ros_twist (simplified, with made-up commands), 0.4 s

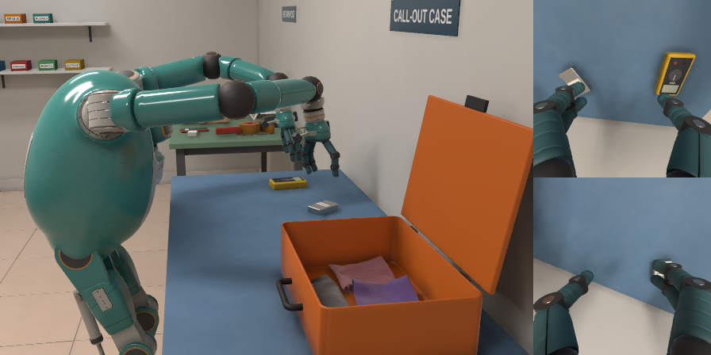R 614 -141 982, 18 0 -98, -49 87 -9, 81, tips 0 -50 146, 12 49 147, -12 49 147. L 574 156 964, 17 0 -98, -8 100 -2, 102, tips 0 60 146, 12 -59 147, -12 -59 147. Base. Camera 229 -1738 1419, 13 95 -27, 99 -14 -1

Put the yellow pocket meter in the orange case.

right_twist: {linear: {x: 0.000, y: 0.000, z: 0.000}, angular: {x: 0.00, y: 0.00, z: 0.00}}
right_gripper: {position: 0.082}
right_thumb: {thumb_x: 0.000, thumb_y: 0.000, thumb_z: 0.000}
right_index: {index_x: 0.000, index_y: 0.000, index_z: 0.000}
right_middle: {middle_x: 0.000, middle_y: 0.000, middle_z: 0.000}
left_twist: {linear: {x: 0.000, y: 0.000, z: 0.000}, angular: {x: 0.00, y: 0.00, z: 0.00}}
left_gripper: {position: 0.102}
left_thumb: {thumb_x: 0.000, thumb_y: 0.000, thumb_z: 0.000}
left_index: {index_x: 0.000, index_y: 0.000, index_z: 0.000}
left_middle: {middle_x: 0.000, middle_y: 0.000, middle_z: 0.000}
cmd_vel: {linear: {x: 0.000, y: 0.143}, angular: {z: 0.000}}
